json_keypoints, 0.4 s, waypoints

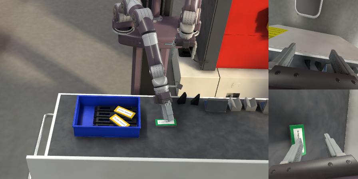R 674 36 992, 61 26 -75, 74 18 65, 60. L 327 126 1102, 0 0 -100, 0 100 0, 94. Camera 1826 -180 2198, -74 3 -67, 1 100 4
{"right": {"points": [601.8, 4.6, 1082.2, 645.0, 28.7, 965.7, 704.0, 43.0, 1018.2]}, "left": {"points": [327.5, 126.1, 1222.1, 327.3, 183.1, 1102.0, 327.3, 69.1, 1102.1]}}

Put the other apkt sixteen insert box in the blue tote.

{"right": {"points": [618.6, -14.9, 1094.5, 631.0, 38.3, 980.3, 704.1, 29.1, 1012.2]}, "left": {"points": [327.1, 125.9, 1222.0, 326.9, 182.9, 1102.0, 326.9, 68.9, 1102.0]}}
